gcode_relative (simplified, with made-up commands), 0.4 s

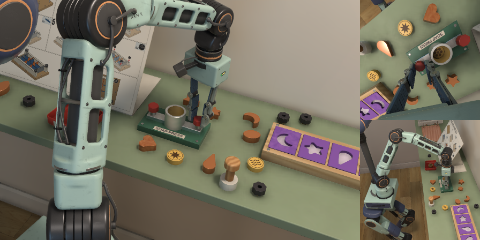R 523 24 996, 0 0 -100, 13 99 0, 27. Camera -412 -400 1794, 70 36 -62, 51 -85 9

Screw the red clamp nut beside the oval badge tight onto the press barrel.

G91 G1 X0.6 Y1.0 Z0.2 A0.1 B-0.2 C17.6 S37.0
